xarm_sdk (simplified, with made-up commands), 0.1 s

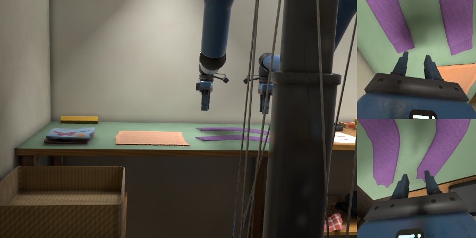R 568 -79 896, 2 0 -100, 100 -5 2, 42. L 612 186 896, 1 0 -100, -97 24 -1, 43. Base. Camera -1168 392 1102, 99 -5 -15, -4 -100 3
right.set_servo_cartesian([567.6, -78.8, 895.7, 179.0, 0.1, 87.3])
right.set_gripper_position(381)
left.set_servo_cartesian([611.5, 185.8, 895.5, -179.7, 0.2, -104.1])
left.set_gripper_position(388)
base.move(0.0, 0.0, 0.0)

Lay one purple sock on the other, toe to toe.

right.set_servo_cartesian([578.5, -94.5, 890.3, 179.1, 0.1, 79.8])
left.set_servo_cartesian([627.3, 173.4, 891.1, -179.3, -0.2, -100.6])
left.set_gripper_position(361)
base.move(0.0, -0.1, 0.0)
